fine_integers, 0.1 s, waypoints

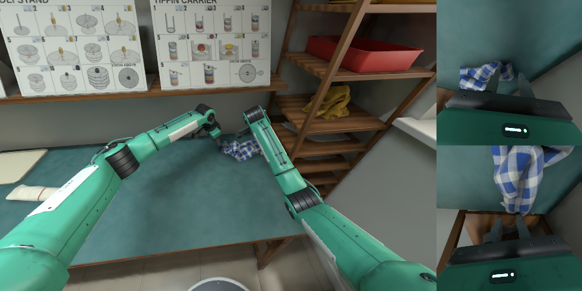R 751 -222 869, 25 -35 -90, 88 48 6, 31. L 777 11 854, 24 -23 -94, 84 54 8, 40. Base. Head 0 42. Camera 140 0 1399, 74 0 -67, 0 -100 0
75098,-22232,86946,14019,23315,-2471,3132,77683,1143,85407,13655,24636,-1237,4022,0,0,0,5,7326

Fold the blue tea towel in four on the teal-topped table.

75298,-22432,86546,13634,23605,-2363,3132,78083,943,84807,13709,24594,-1160,4322,10,-11,-2,-87,7317
